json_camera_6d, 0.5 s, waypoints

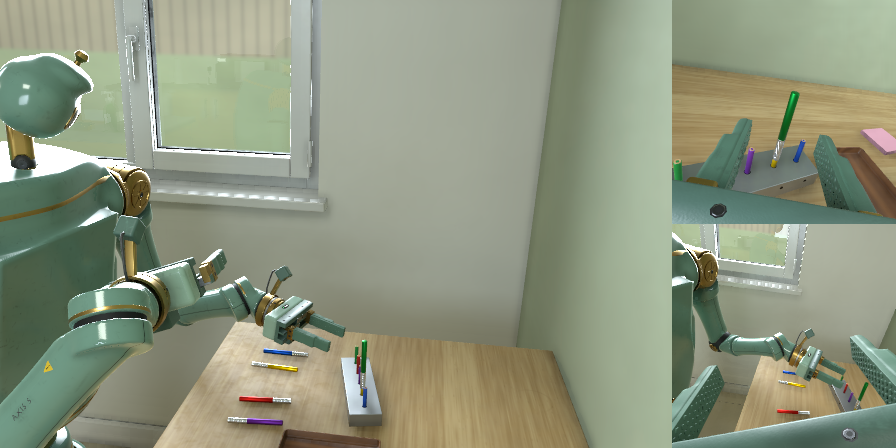R -212 63 820, 7 -19 98, 95 -29 -12, 110. L -9 217 1172, 88 31 -35, -43 25 -86, 55. Camera 695, 3 -95 -31
{"right": {"position": [-0.212, 0.063, 0.820], "rotation": [-0.303, -0.940, -0.157, 0.951, -0.287, -0.118], "gripper": 0.110}, "left": {"position": [-0.009, 0.217, 1.172], "rotation": [0.176, -0.917, -0.358, -0.435, 0.254, -0.864], "gripper": 0.055}}

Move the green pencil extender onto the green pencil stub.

{"right": {"position": [-0.212, 0.064, 0.820], "rotation": [-0.303, -0.940, -0.157, 0.951, -0.287, -0.118], "gripper": 0.110}, "left": {"position": [-0.007, 0.221, 1.171], "rotation": [0.167, -0.921, -0.351, -0.435, 0.251, -0.865], "gripper": 0.055}}
